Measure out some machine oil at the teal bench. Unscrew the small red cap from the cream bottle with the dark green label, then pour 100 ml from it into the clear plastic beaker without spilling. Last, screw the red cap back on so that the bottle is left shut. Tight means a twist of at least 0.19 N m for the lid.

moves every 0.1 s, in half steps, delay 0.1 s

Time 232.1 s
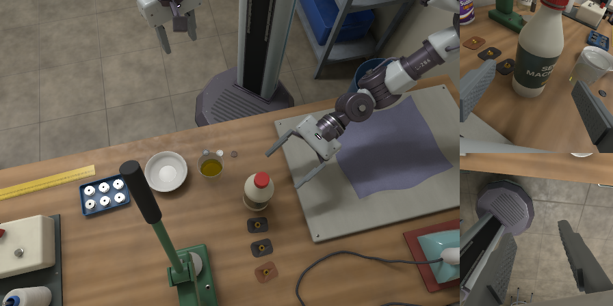C568 R470636363500600500417500444052e429547407 L529687308427534441437500578098e621617365

done
